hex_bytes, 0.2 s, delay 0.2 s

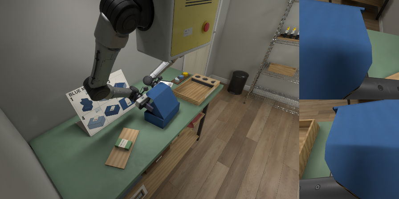R 119 647 929, 79 33 -52, -54 -4 -84, 2. L 5 647 766, 75 33 -57, -61 3 -79, 2. Base. Camera 768, -1 60 80, 100 1 0

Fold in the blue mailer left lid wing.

7F97FD804800800800FFF800800800800800800BE1800800800
